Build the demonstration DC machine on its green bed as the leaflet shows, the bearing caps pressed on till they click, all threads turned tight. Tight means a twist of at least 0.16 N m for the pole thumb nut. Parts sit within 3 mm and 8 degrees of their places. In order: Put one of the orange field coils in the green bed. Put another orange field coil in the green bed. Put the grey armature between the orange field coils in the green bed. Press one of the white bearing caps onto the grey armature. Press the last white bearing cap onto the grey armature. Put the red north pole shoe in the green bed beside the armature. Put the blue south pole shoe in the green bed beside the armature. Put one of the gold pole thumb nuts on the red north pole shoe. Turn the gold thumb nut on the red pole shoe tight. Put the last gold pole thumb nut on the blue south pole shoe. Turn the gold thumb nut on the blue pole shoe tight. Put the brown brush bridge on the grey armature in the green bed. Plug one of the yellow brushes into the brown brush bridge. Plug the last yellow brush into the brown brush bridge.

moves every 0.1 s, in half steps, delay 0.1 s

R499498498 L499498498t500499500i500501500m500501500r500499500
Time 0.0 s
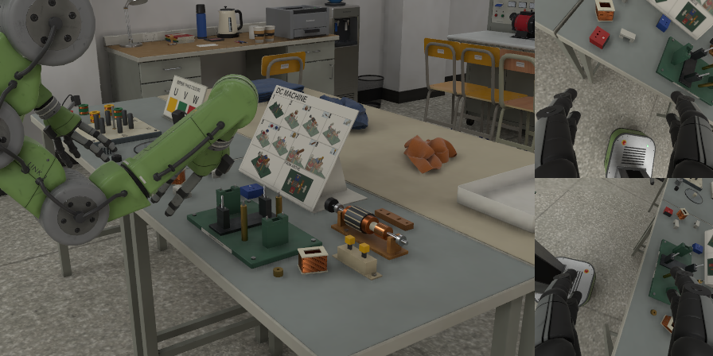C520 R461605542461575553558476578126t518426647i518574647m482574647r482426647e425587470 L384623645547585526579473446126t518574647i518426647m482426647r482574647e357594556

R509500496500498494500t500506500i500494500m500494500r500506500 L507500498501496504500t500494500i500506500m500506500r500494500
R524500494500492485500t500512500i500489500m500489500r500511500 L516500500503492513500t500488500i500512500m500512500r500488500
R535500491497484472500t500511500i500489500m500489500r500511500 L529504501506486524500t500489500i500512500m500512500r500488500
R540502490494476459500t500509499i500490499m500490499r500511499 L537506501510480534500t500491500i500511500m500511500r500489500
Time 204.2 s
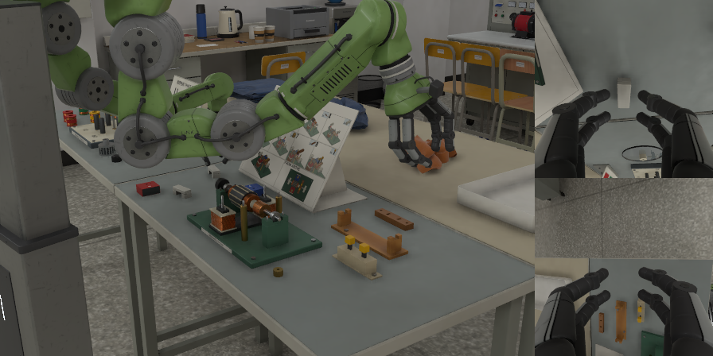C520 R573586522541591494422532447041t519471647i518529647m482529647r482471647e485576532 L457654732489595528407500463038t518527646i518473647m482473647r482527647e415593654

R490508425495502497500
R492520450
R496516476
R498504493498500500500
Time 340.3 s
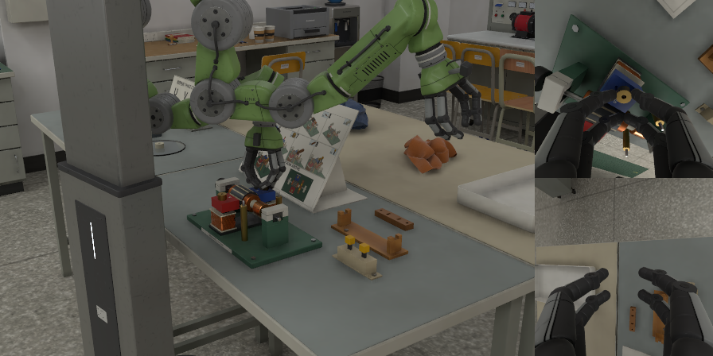C520 R600589577543590492422532446041t519471647i518529647m482529647r482471647e513578594 L495641635494599486591500458019t520517647i518482646m482493644r482507644e428601667

Lt499507499i500492500m500488502r500512502
Lt499505499i500495500m500489502r500511502
Lt499501500i500499500m500493502r500507502
R495498503 L496496499t500502500i500499500m500493501r500507501
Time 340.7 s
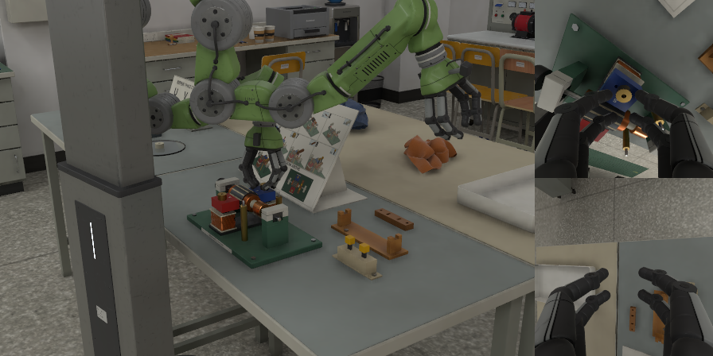C520 R601589577543590492422532446041t519471647i518529647m482529647r482471647e513578594 L495641635494599486591500458032t519523646i518475646m482481645r482519645e428601666

R491500518 L496478501t500508501i500493501m500489501r500511501
R483504541501500502500 L498462510t500513500i500488500m500484500r500516500
R475518564506500508500 L497460534503496497500t500512500i500488500m500486500r500514500
R471532581510498511500 L498464564508492492500t500508500
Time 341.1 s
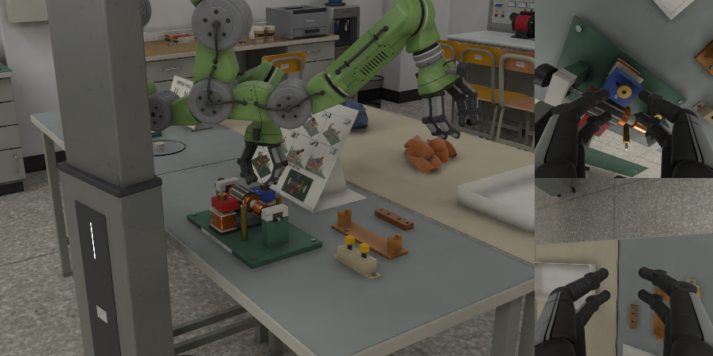C520 R599590581542590492422532446041t519471647i518529647m482529647r482471647e511579596 L495636635494599486591500459044t519530647i518470647m482471647r482529647e428598667

R469548587510498509500 L498466586514486485500
R469558587509498506500 L497468600518480480500
R471568581509498504500 L498468605518478480500
R472574575507500504500 L500466605513478483500
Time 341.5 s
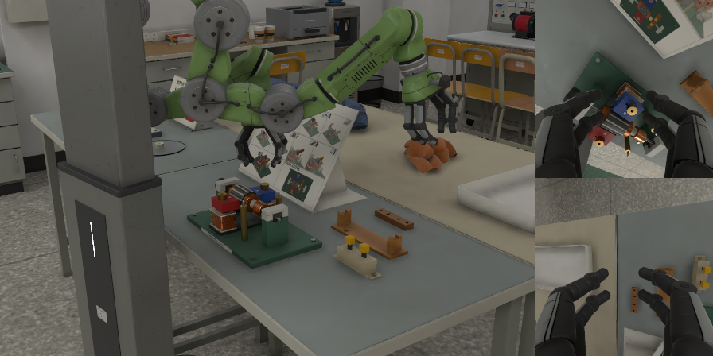C520 R592602602536593499420530447041t519471647i518529647m482529647r482471647e504587602 L495628656508600496595492470060t519538647i518462646m482462646r482537646e420598671

R475580572505500505500 L500466605507478487500
R478582569504500507500 L499466607504478493500
R479586565505500512500 L501464608501478496500
R480588561506498518500 L501464608500478498500
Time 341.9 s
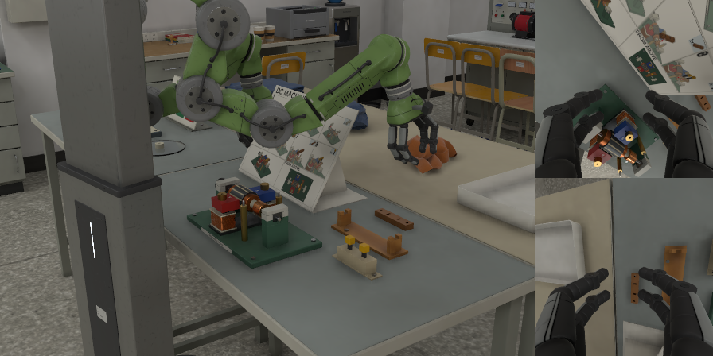C520 R587620618531595502419528449041t519471647i518529647m482529647r482471647e499595606 L495620680516599502598485486060t519538647i518462646m482462646r482538646e419596674

R481592557507498529500 L501464608498478500500
R483592551509498535500 L501464608500478500500
R487590544511498538500 L502464606503478497500
R489586536511498536500 L500464605508478492500
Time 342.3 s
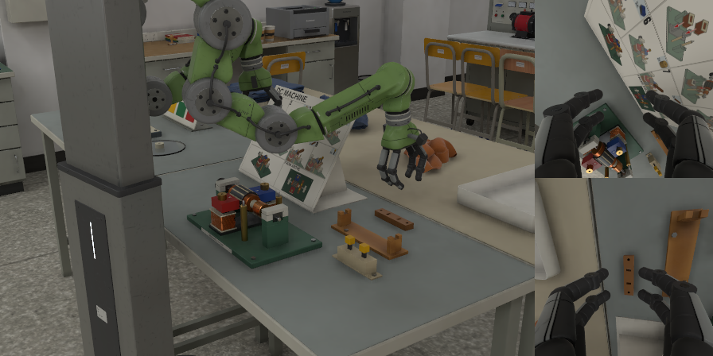C520 R582641630508599507415511449041t519471647i518529647m482529647r482471647e506597609 L495613704516599503599484502060t519538647i518462646m482462646r482538646e424590680

R491566527509500523500 L500464605514478487500
R492544516504500509500 L498468605517478482500
R494520507 L496472602518478478500
R496504501 L497480598520480478500
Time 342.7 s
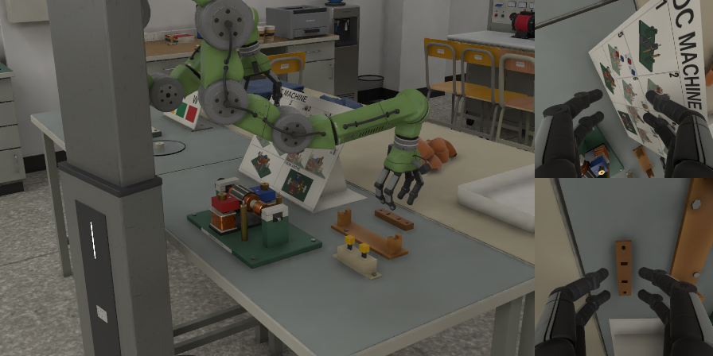C520 R581655635492599512414499448041t519471647i518529647m482529647r482471647e510598610 L496606727525596515595473516060t519538647i518462646m482462646r482538646e428594686

L498496578514488485500
L498508555508494492500
L499508529
hold
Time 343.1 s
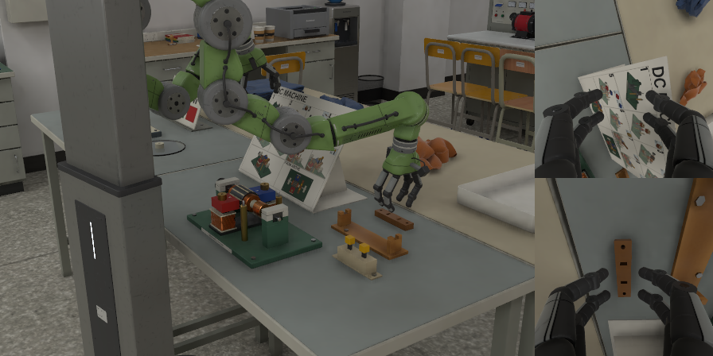C520 R581655635493599512414500449041t519471647i518529647m482529647r482471647e510598610 L496605743532591525590463522060t519538647i518462646m482462646r482538646e430599691

hold
hold
hold
hold
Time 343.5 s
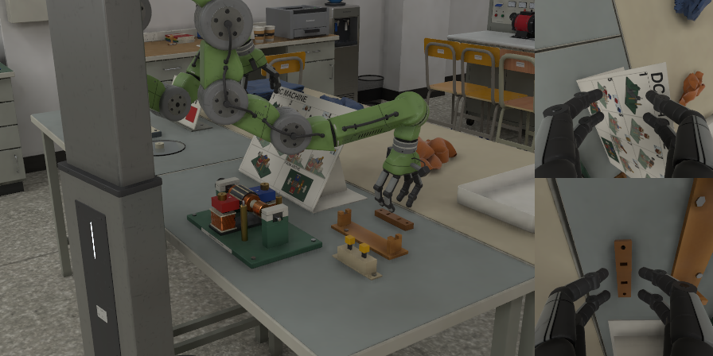C520 R581655635493599512414500449041t519471647i518529647m482529647r482471647e510598610 L496605743532591526590462521060t519538647i518462646m482462646r482538646e430599691

R498512501
R496524501502500500500
R494534500
R495536503t500503500i500497500m500497500r500503500
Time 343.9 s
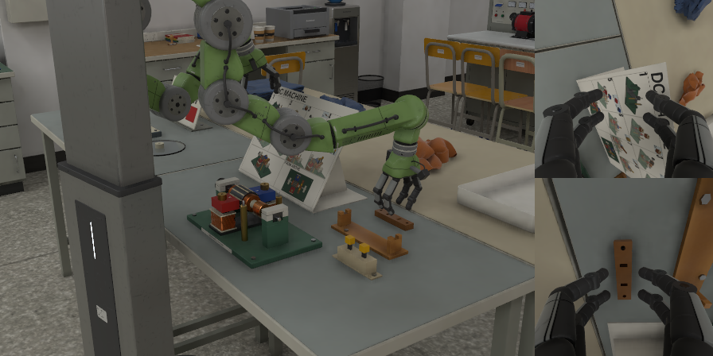C520 R580659636493599512414500448041t519471647i518529647m482529647r482471647e510600610 L496606743532591526590462521060t519538647i518462646m482462646r482538646e430599691

R495532503500500500500t500508500i500492500m500492500r500508500
R495524503t500509500i500491500m500491500r500509500
R498512501t500507498i500490497m500490497r500510497
Rt500501500i500499500m500499500r500501500
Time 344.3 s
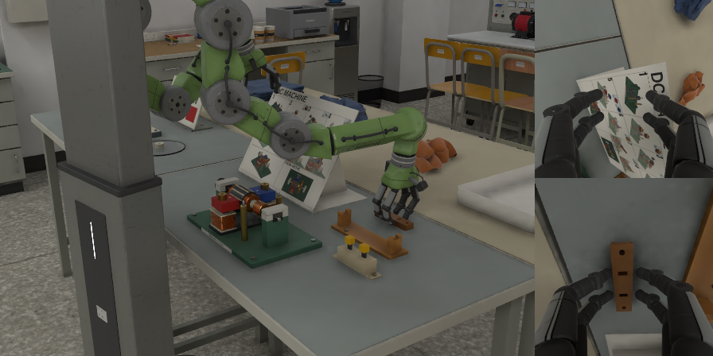C520 R580665636492599512414500448027t519479647i518522646m482522647r482478647e509602610 L496605743532591526590462521060t519538647i518462646m482462646r482538646e430599691

Rt500502499i500497499m500497499r500504499
Rt500513496i500483494m500483494r500518494
Rt500522491i500470487m500469486r500531486
Rt500525489i500465483m500465482r500535482
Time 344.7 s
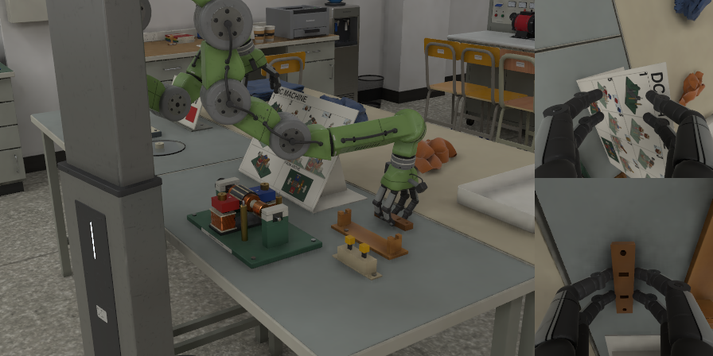C520 R580665636493599512414500449022t519481646i518519645m482519646r482481646e509602610 L496606743532591526590462521060t519538647i518462646m482462646r482538646e430599691

hold
hold
R496482501
R495464505500504498500
R490448514501516488500
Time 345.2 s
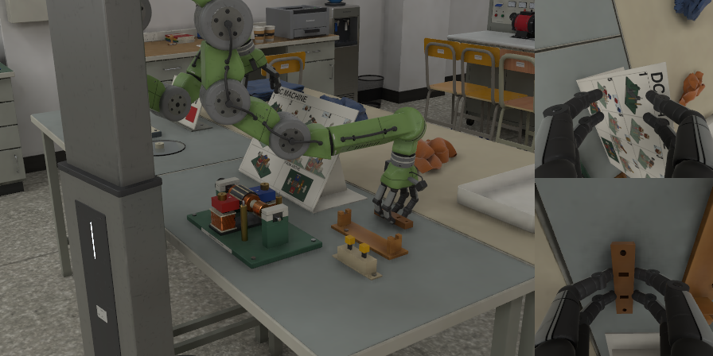C520 R580662637494599513414501450021t519481646i518519645m482519645r482481646e508601610 L496606743532591526590462521060t519538647i518462646m482462646r482538646e430599691

R482440522504530478500
R476432531507538471500
R472432536510542468500
R473442541514540471500
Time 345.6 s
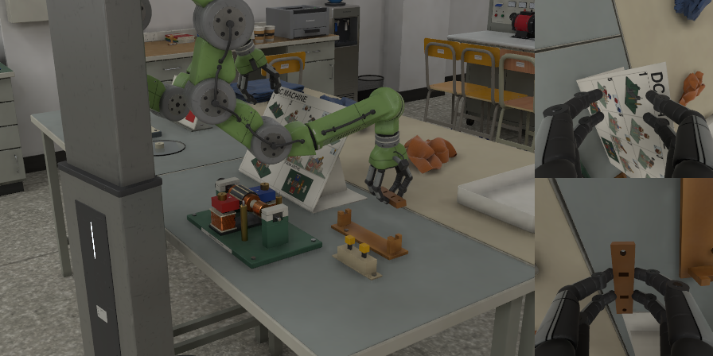C520 R576648643518597516406522475021t519481646i518519645m482519645r482481646e494605608 L496605743532591526590462521060t519538647i518462646m482462646r482538646e430599691

R475456539515534475500
R481476532511524482500
R486492523507514489500
R491500512503508495500
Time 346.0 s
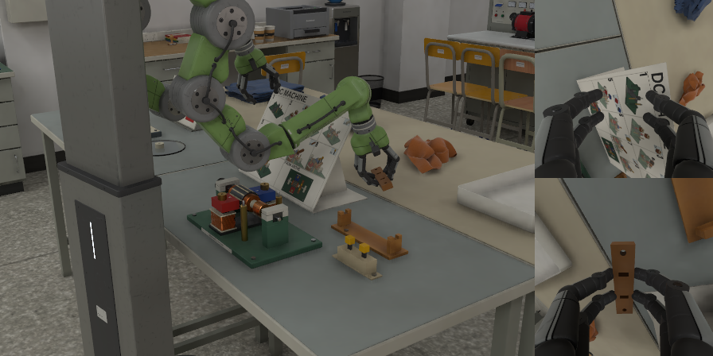C520 R572642650535592519407536495021t519481646i518519645m482519645r482481646e484608606 L496606743532591526590462521060t519538647i518462646m482462646r482538646e430599691

hold
hold
hold
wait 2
R500500500
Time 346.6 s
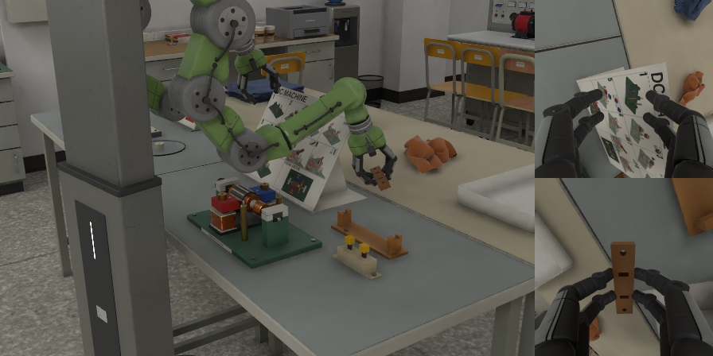C520 R572642651536591519407537497021t519481646i518519645m482519645r482481646e483608606 L496605743532591526590462521060t519538647i518462646m482462646r482538646e430599691

hold
hold
R499498498
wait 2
B495499500
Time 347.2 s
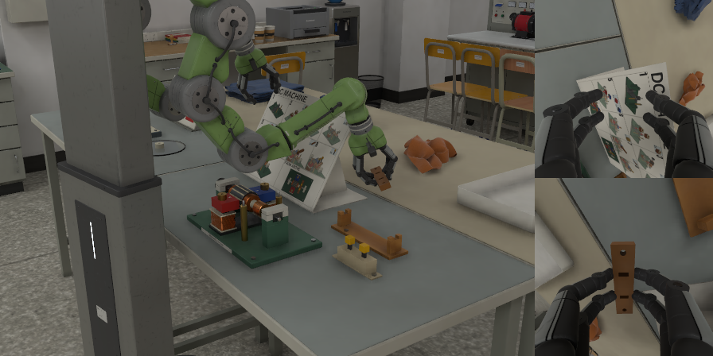C520 R572642651536591519407537497021t519481646i518519645m482519645r482481646e484608606 L496605743532591526590462521060t519538647i518462646m482462646r482538646e430599691

B486497500
B476494500
B467492500
B459491500
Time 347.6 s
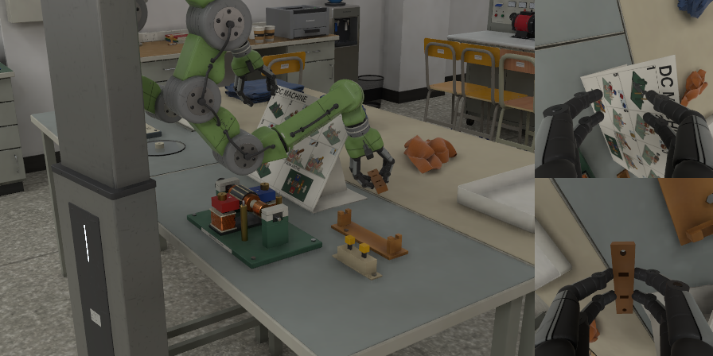C520 R567643643536592518407537497021t519481646i518519645m482519645r482481646e478608597 L491606736532591525590463521060t519538647i518462646m482462646r482538646e424599682

B451489500
B445488500
B441487500
B438486499
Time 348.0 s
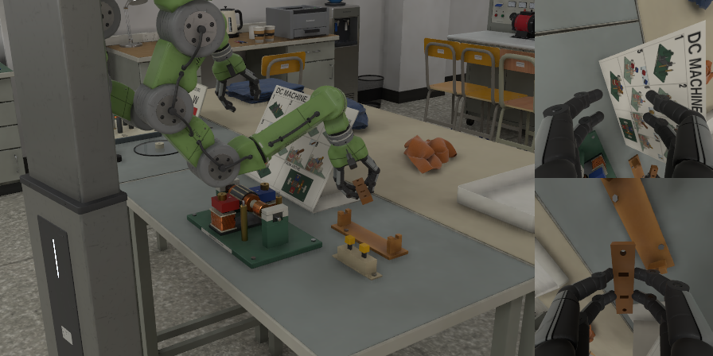C520 R553642623536591519407537497021t519481646i518519645m482519645r482481646e465608578 L477605715532591526590462521060t519538647i518462646m482462646r482538646e411599663

B435485499
B434485500
B435485500
B437485500
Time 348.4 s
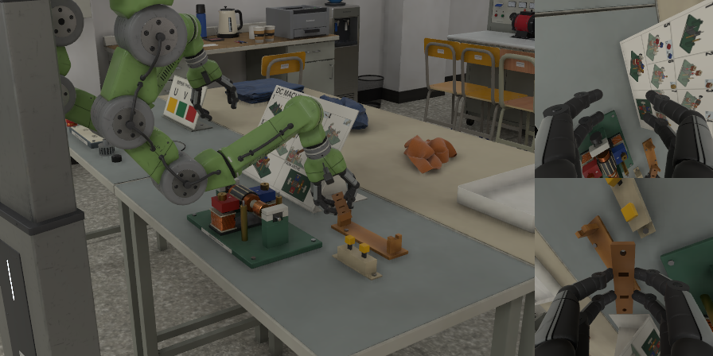C520 R537642598536591519407537497021t519481646i518519645m482519645r482481646e449608553 L461605690532591526590462521060t519538647i518462646m482462646r482538646e395599638

B441486500
R500500502 B447488500
B453490500
L501502504 B460491500
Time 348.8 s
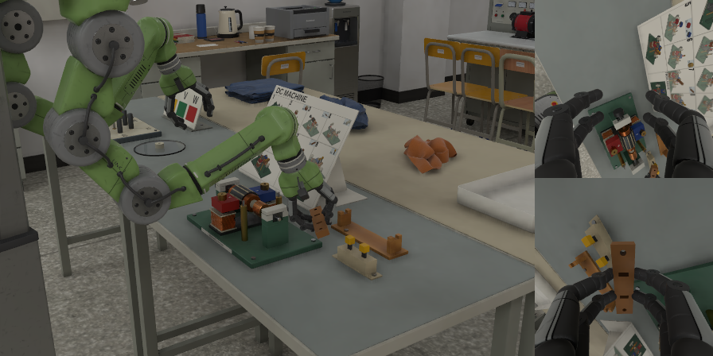C520 R523642577536591519407537497021t519481646i518519645m482519645r482481646e435608533 L447605669532591526590462521060t519538647i518462646m482462646r482538646e382599618

B468493500
B478495500
B488497500
hold
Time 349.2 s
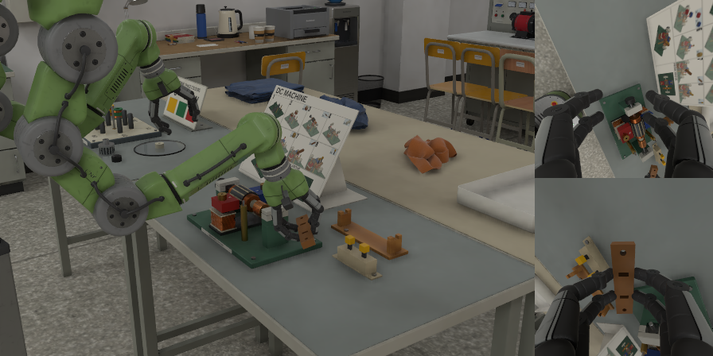C520 R517642568536591519407537497021t519481646i518519645m482519645r482481646e429608524 L441605660532591526590462521060t519538647i518462646m482462646r482538646e376599609

hold
hold
hold
hold
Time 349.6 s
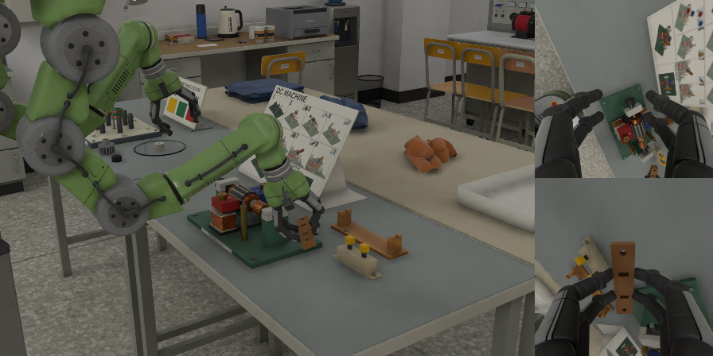C520 R518643569536592518407537497021t519481646i518519645m482519645r482481646e429608524 L442606662532591525590463521060t519538647i518462646m482462646r482538646e376599609

hold
hold
hold
hold
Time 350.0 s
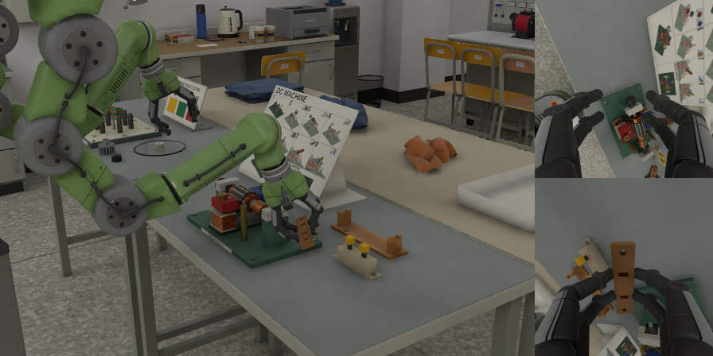C520 R517642568536591519407537497021t519481646i518519645m482519645r482481646e429608524 L441605661532591526590462521060t519538647i518462646m482462646r482538646e376599609

hold
R490488516503508503500
R479476534506518508500
R470466554511534515500
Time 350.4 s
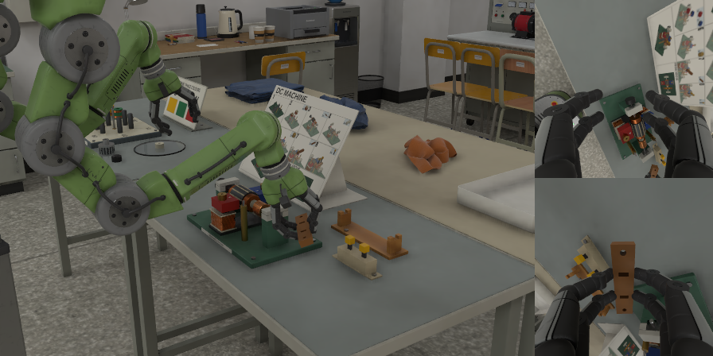C520 R516640572535592518406535504021t519481646i518519645m482519645r482481646e430607525 L441605661532591526590462521060t519538647i518462646m482462646r482538646e376599609

R463464571515550520500
R458466582517560523500
R454472589516564525500
R454478591512566524500
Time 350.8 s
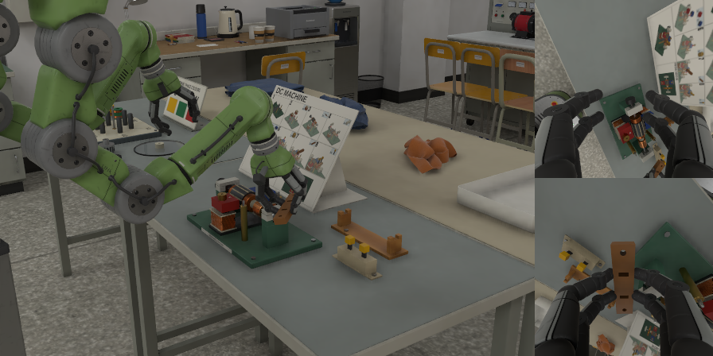C520 R506633590526595516413516547021t519481646i518519645m482519645r482481646e436604533 L441606661532591526590462521060t519538647i518462646m482462646r482538646e376599609

R454486589508566525500
R456492584504562526500
R460496574498554522500
R471506555498532514500
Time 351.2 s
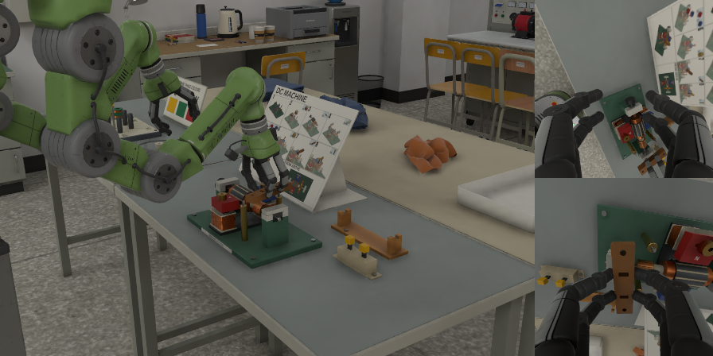C520 R497632608515599508442502581021t519481646i518519645m482519645r482481646e443599547 L441606661532591526590462521060t519538647i518462646m482462646r482538646e376599609

R482516530500512506500
R491512512501504502500
hold
hold
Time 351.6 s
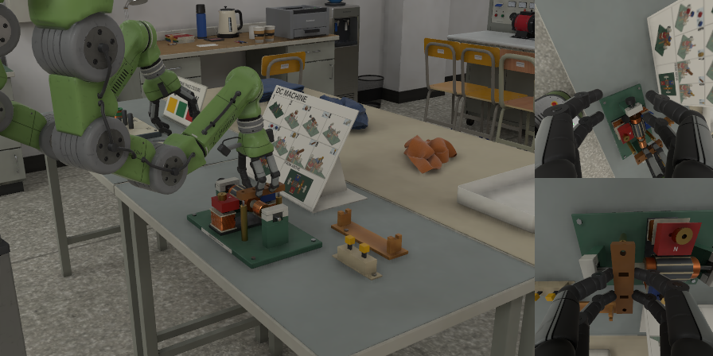C520 R494634612512599506447501585021t519481646i518519645m482519645r482481646e443599550 L441606661532591526590462521060t519538647i518462646m482462646r482538646e376599609

hold
R499502498
R499504498500498500500
R499506498
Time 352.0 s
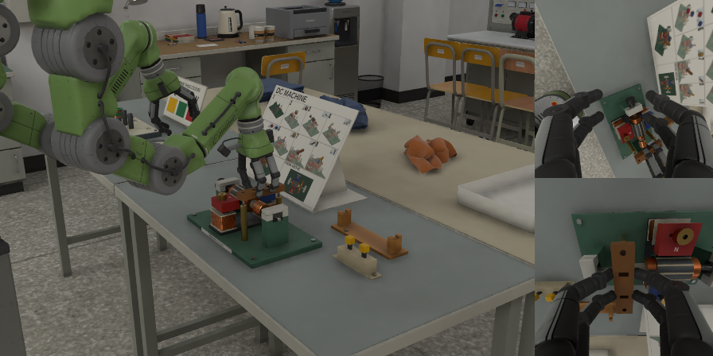C520 R494635612512599507447501585021t519481646i518519645m482519645r482481646e443600550 L441606661532591526590462521060t519538647i518462646m482462646r482538646e376599609

R498506500
R500506500
R500508498
R499510498
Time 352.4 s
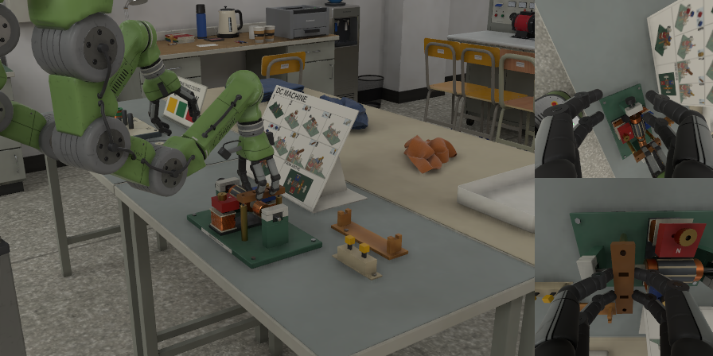C520 R494637612512599507446501584021t519482646i518519645m482519645r482481646e443600549 L441606661532591526590462521060t519538647i518462646m482462646r482538646e376599609

R499510498
R499508498
R499506498
hold
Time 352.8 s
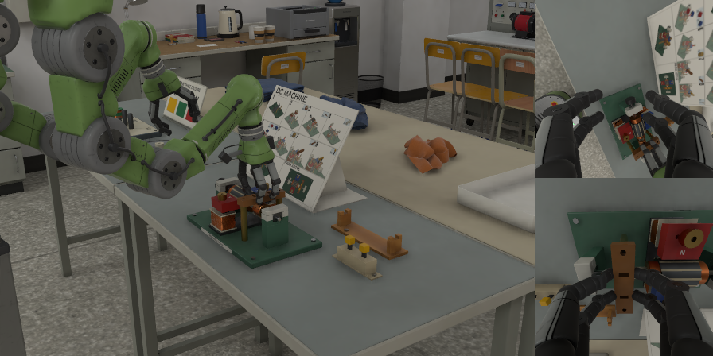C520 R494639612512599507446501584021t519482646i518519645m482519645r482481646e443601549 L441606661532591526590462521060t519538647i518462646m482462646r482538646e376599609

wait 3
Rt500513495i500482493m500482493r500519493
R499498498t500501500i500499500m500499500r500501500
Rt500499500i500501500m500501500r500499500
Rt500498500i500501500m500501500r500499500
Rt500498500i500501500m500501500r500499500
Rt500498500i500502500m500502500r500498500
Rt500495500i500505500m500505500r500494500
Ri500505500m500505500
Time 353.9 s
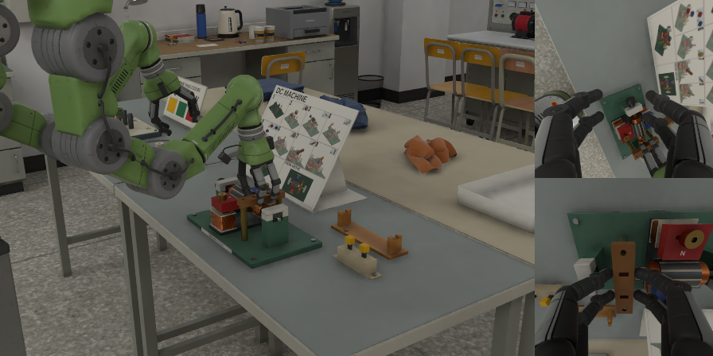C520 R494639612512599507446501584029t519478646i518523646m482522646r482478646e443601549 L441606661532591526590462521060t519538647i518462646m482462646r482538646e376599609

Rr500496500
R498488500t500503500i500497500m500497500r500504500
R498472500t500510498i500486497m500486497r500515497
R508462492503500497500t500503500i500497500m500497500r500503500
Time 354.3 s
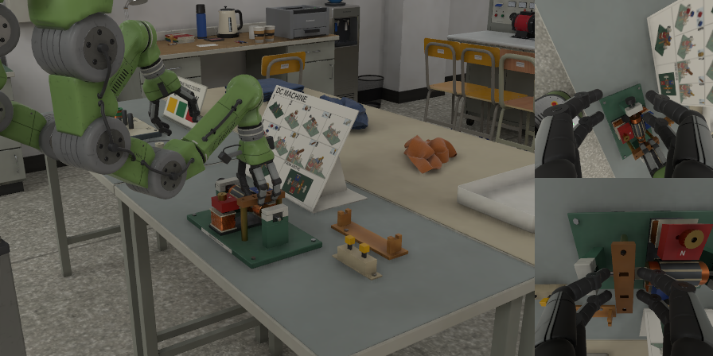C520 R494637612512599507447501584033t519476646i518525646m482525646r482475646e443600549 L441606661532591526590462521060t519538647i518462646m482462646r482538646e376599609

R523462481506500493500t500508498i500489497m500489497r500511497
R544472466509500490500t500496502i500505502m500505502r500495502
R563484454515500483500t500497501
R576492445516500479500r500493502
